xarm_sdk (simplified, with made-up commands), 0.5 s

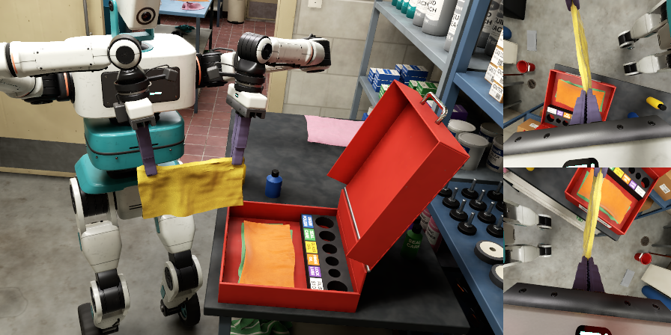R 414 -58 247, 15 12 -98, 99 -9 14, 2. L 431 144 247, 13 -16 -98, -99 9 -14, 2. Base. Camera 1262 -287 780, -75 43 -51, 45 89 9
right.set_servo_cartesian([413.7, -58.3, 247.0, 171.8, -7.8, 85.9])
right.set_gripper_position(15)
left.set_servo_cartesian([431.1, 143.5, 246.6, -171.7, -8.3, -96.4])
left.set_gripper_position(16)
base.move(0.0, 0.0, 0.0)

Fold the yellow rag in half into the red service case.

right.set_servo_cartesian([413.5, -58.7, 247.2, 171.8, -7.8, 86.0])
right.set_gripper_position(0)
left.set_servo_cartesian([431.0, 143.5, 246.7, -171.8, -8.2, -96.3])
left.set_gripper_position(0)
base.move(0.0, 0.0, 17.1)
